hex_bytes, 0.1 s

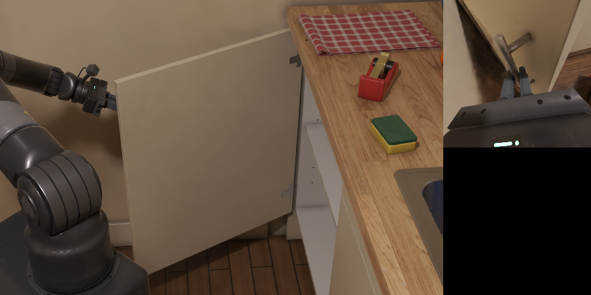R -257 1034 1606, 90 43 6, 6 0 -100, 12. Camera 1260, 0 59 81, 100 1 0

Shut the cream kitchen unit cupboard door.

85090A89B76C7A1846ED2
